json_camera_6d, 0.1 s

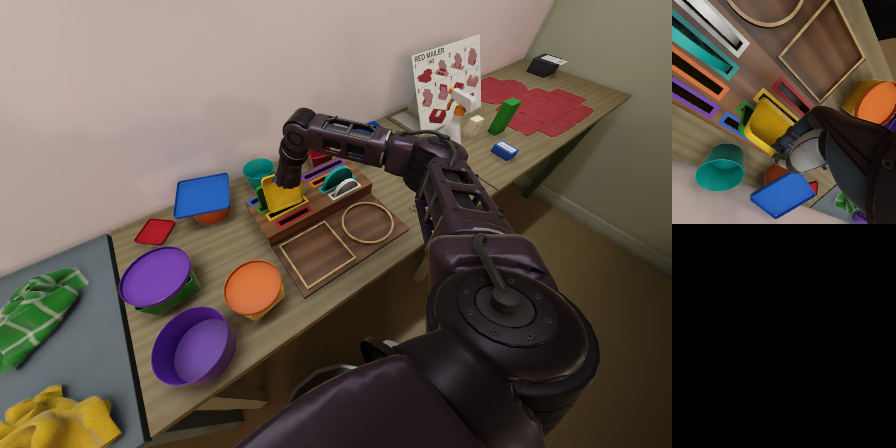R -148 -136 669, -59 -18 78, 14 94 32, 0, tips 12 32 104, 20 42 106, 5 45 105, -9 36 47, -18 35 43. Base. Head -36 53. Camera 628, 0 -60 -80
{"arm": {"position": [-0.148, -0.136, 0.669], "rotation": [0.794, -0.298, 0.529, 0.136, 0.936, 0.323], "gripper": 0.000, "thumb": [0.012, 0.032, 0.104], "index": [0.020, 0.042, 0.106], "middle": [0.005, 0.045, 0.105], "ring": [-0.009, 0.036, 0.047], "little": [-0.018, 0.035, 0.043]}, "base": [0.000, 0.000, 0.000], "head": [-0.627, 0.928]}

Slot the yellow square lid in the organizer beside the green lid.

{"arm": {"position": [-0.145, -0.133, 0.672], "rotation": [0.790, -0.298, 0.536, 0.121, 0.932, 0.340], "gripper": 0.000, "thumb": [0.015, 0.047, 0.098], "index": [0.018, 0.036, 0.103], "middle": [0.005, 0.038, 0.102], "ring": [-0.009, 0.036, 0.047], "little": [-0.018, 0.035, 0.043]}, "base": [0.000, 0.000, 0.000], "head": [-0.627, 0.928]}
